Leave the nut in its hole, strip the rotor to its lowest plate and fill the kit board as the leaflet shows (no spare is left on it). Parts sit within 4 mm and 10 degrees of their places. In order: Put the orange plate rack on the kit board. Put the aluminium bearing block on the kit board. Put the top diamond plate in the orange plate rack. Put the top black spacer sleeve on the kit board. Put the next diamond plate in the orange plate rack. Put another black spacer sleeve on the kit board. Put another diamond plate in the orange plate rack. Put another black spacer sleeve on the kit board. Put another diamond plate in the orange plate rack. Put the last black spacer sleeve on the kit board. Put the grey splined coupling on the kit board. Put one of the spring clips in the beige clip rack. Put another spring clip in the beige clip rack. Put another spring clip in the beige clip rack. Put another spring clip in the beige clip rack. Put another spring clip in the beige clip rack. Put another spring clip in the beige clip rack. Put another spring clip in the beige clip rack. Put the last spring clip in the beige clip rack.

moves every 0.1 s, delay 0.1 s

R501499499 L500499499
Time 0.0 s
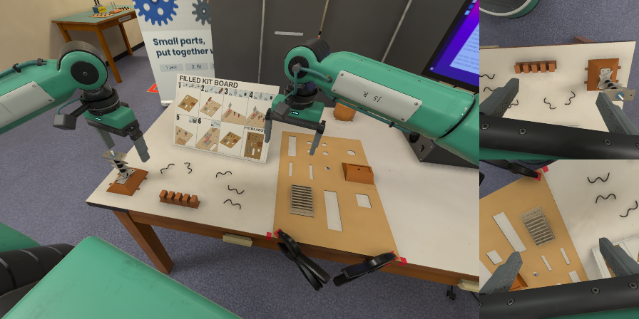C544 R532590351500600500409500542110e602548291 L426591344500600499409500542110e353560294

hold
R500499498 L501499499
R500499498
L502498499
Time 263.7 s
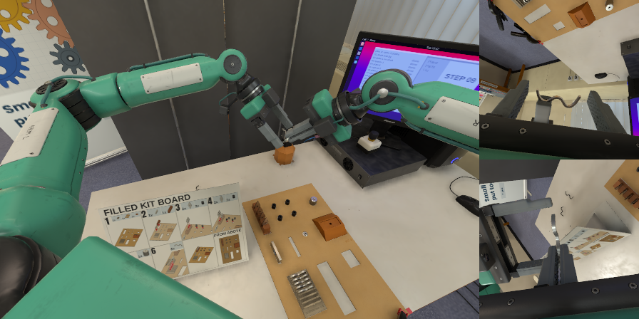C544 R531580350436571530565570471004e632546267 L528584354564571470542501591083e404557345

R515487480495504497500 L479487508499497504500
R514492468490508494500 L471491513498494509500
R513499457485512491500 L464497518497490513500e489486494
R514505444480517487500 L454501524497486517500e486485492
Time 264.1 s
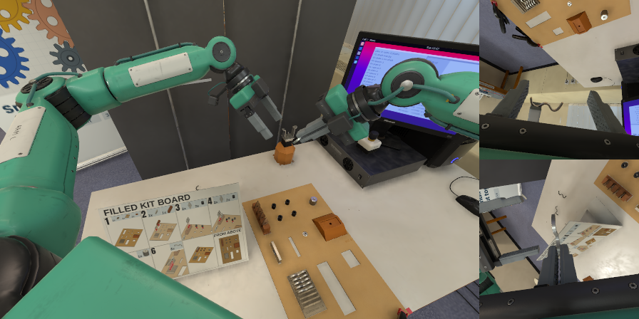C544 R537576340443578527565563458004e636537260 L518581360559576472536506593083e398553342

R516511434477521483500 L445504529496482521500e485486491
R518521429477525480500 L440511532497480523500e484489490
R518531428479526479500 L438520533498479523500e486493491
R517541432482525480500 L438531534500477523500e486498491
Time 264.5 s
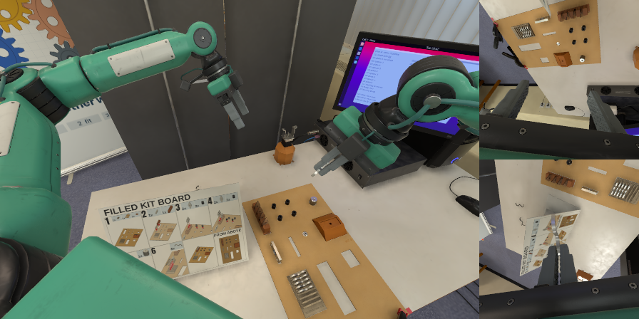C544 R543583313471595515556529423004e635521253 L495584373541589482507517598083e391549338

R516548441486522481500 L438540534502476522500e489502493
R512552454490517485500 L439547533503477521500e489505493
R508552468493512490500 L442550532504478519500e493508496
R505552482496507495500 L450551527505481516500e496510498
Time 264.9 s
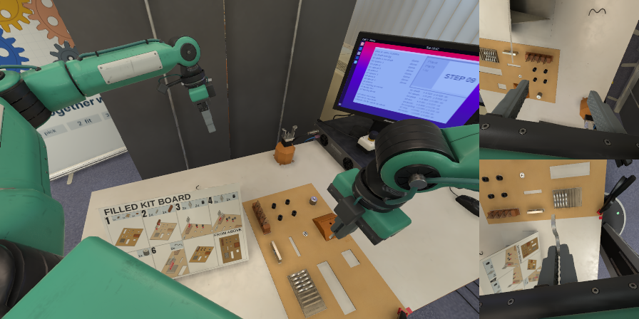C544 R549603292497600502535503406004e631518257 L469601387516598493469512594083e385550334

R502552492e493522522 L461552521505484513500e498512500
R501551497e494528522 L476550513504490509500e502513502
R500551498e494531522 L487550506502495505500e505513504
R500552498501500500500 L495550502501498502500
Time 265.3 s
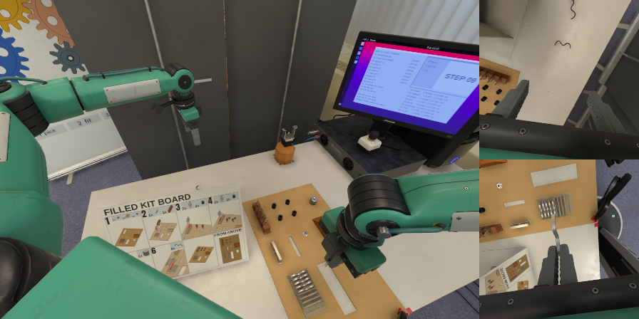C544 R550626289499600499531499405004e629530266 L455623395501600500450500587083e385555334

R500552498 L499550500
R500551499e499547513 L501549499
R500550499e508563503 L501549498
R500551499e512575494 L501549498e507511503
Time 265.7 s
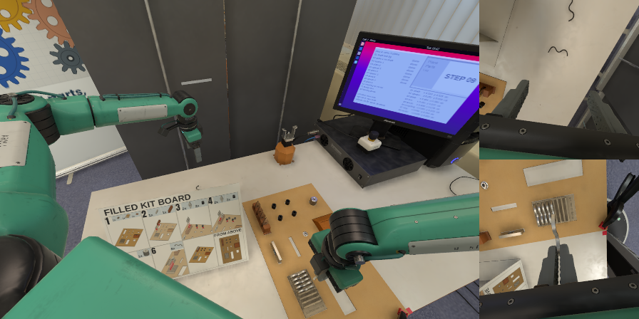C544 R550648289500600500531500405004e629550272 L454644396500600500449500586083e388563336

R501552498e507569491 L502549499e514517508
R501552498e503560490 L501549499
R500549499e499552490 L500549499
R499543499e496541493 L499549499
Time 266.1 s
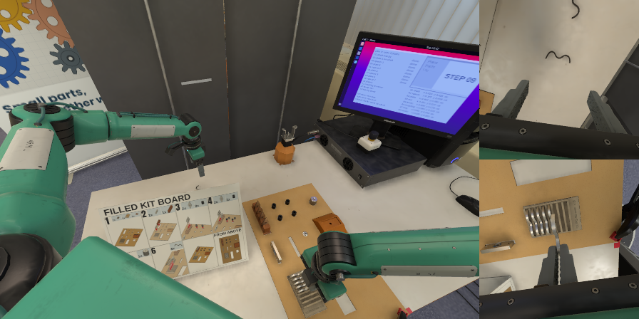C544 R550670288500600499531499405004e630577268 L454666396500600500449500586083e393570338

R500535499e497533492 L501547499
R501524499e499525491 L501540499
R501514499e500519491 L501531499
R500505499e500510495 L501520499
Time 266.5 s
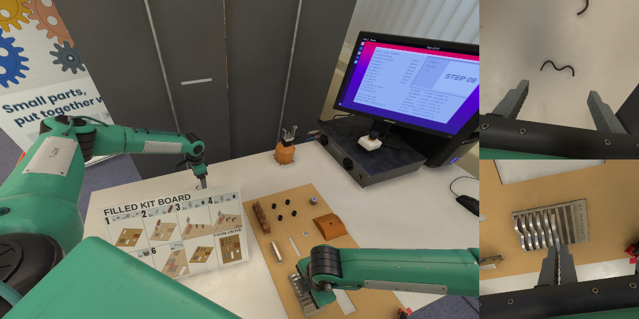C544 R550684288500600500531500405004e629588264 L454685395500600500449500586083e399579340

L500512498
L500504499
hold
hold
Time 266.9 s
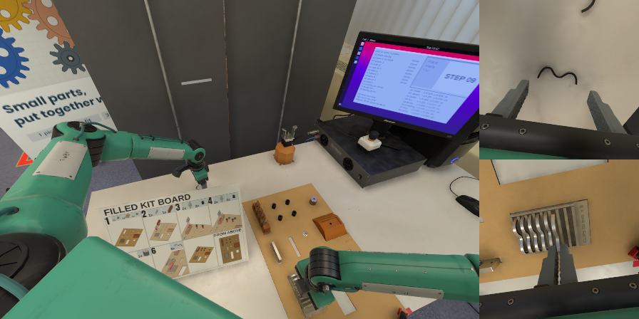C544 R550685288500600500531500405004e629589264 L454690396500600501449499586083e400581340

hold
R501501499501500500500 L500500497
R501503499502500500500 L499503496
R501505499503500500500 L498507495
R501504499 L498509494500501500500
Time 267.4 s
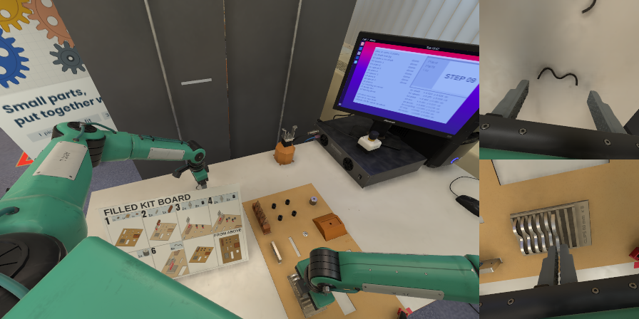C544 R550686288500600502531501405004e629590263 L453691395500600501449499586083e400581340

R501504499 L499509495
R500504499501500500500 L500508497
R500504498 L501505499
R500504498 L500503499
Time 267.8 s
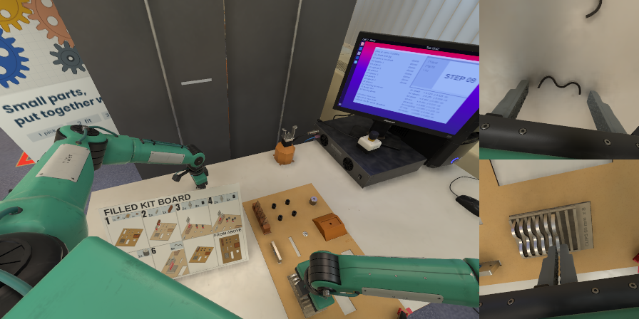C544 R550688289500600503532503405004e629591263 L453695394500600500450500587083e401584340

R501504499
hold
R500500499
L501499499
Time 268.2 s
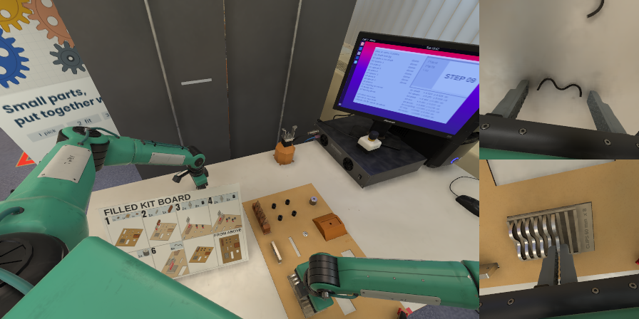C544 R550689288500600504532503405004e629592263 L453696394500600500450500587083e401584340

L501499499501500500476
hold
hold
L499499500500500501500
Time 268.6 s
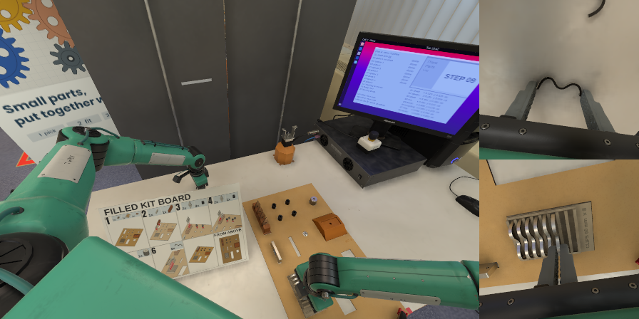C544 R550689289500600504532503405004e629592263 L453696394500600501450499587063e401584340

hold
L500499499500500500496
hold
hold
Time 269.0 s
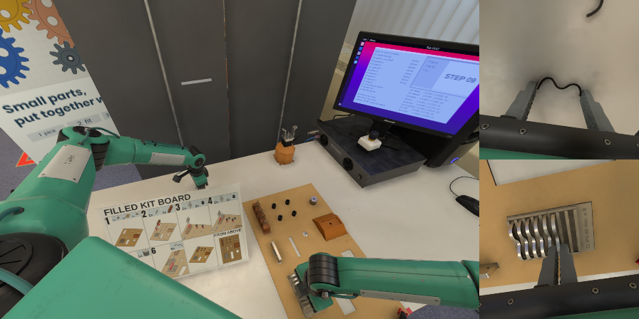C544 R550689288500600504532503405004e629592263 L453696394500600501450499587062e401584340

L501495498
L501489498
L500478499
R501500499500500500510 L500469499
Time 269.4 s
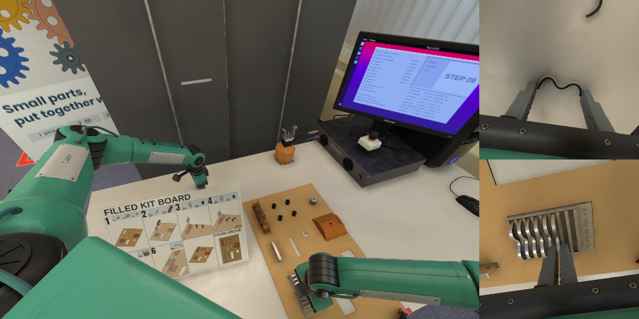C544 R550689288500600503532503405004e629592262 L453692394500600501450499587062e399582339

R501500499500500500505 L500460499e489480499
R500499499 L500454498e488476499
R500495498 L501452498
R500490498 L503452498
